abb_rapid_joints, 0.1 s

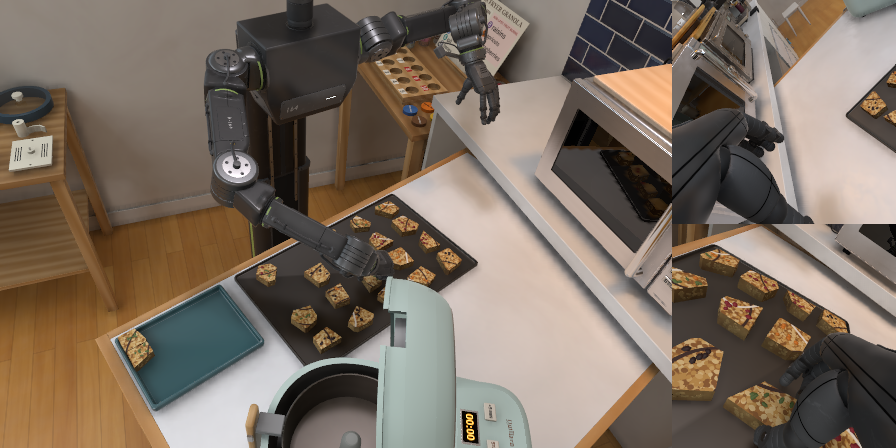R joints 76 27 -95 63 124 -63 -62, 543 -78 35, -21 1 -98, 3 100 0, 27, tips 13 12 104, 13 66 105, 5 37 62, -8 34 55, -18 33 50. L joints 152 86 -127 137 82 -80 51, 401 300 296, 0 -1 -100, -100 0 0, 81, tips 13 10 103, 18 -89 104, 3 -90 105, -11 -90 102, -24 -88 86. Torso joints 902. Base. Camera 1141 -608 991, -58 40 -71, 53 85 5
T_ROB_R: MoveAbsJ [75.9,26.9,-95.1,62.7,123.9,-63.2,-62.5], vmax, fine, tool0;
T_ROB_R: g_MoveTo 26.7;
T_ROB_R: Set_thumb [12.8,12.1,104.3];
T_ROB_R: Set_index [12.9,66.3,105.2];
T_ROB_R: Set_middle [5.2,36.6,62.1];
T_ROB_R: Set_ring [-8.4,33.6,55.4];
T_ROB_R: Set_little [-18.2,33.2,49.7];
T_ROB_L: MoveAbsJ [151.9,86.5,-126.8,136.6,82.3,-80.4,50.6], vmax, fine, tool0;
T_ROB_L: g_MoveTo 80.6;
T_ROB_L: Set_thumb [12.7,10.3,103.3];
T_ROB_L: Set_index [17.7,-89.0,104.3];
T_ROB_L: Set_middle [3.3,-89.5,105.3];
T_ROB_L: Set_ring [-10.5,-90.1,102.1];
T_ROB_L: Set_little [-23.7,-87.9,85.7];
Set_torso [901.6];
Set_base [0.0,0.0,0.0];

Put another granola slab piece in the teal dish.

T_ROB_R: MoveAbsJ [75.0,26.6,-95.0,62.1,123.6,-62.7,-63.2], vmax, fine, tool0;
T_ROB_R: g_MoveTo 28.3;
T_ROB_R: Set_thumb [12.8,11.0,104.3];
T_ROB_R: Set_index [12.9,67.3,105.2];
T_ROB_R: Set_middle [5.2,36.6,62.2];
T_ROB_R: Set_ring [-8.4,34.6,55.4];
T_ROB_R: Set_little [-17.9,33.2,49.8];
Set_base [0.1,-0.1,0.0];
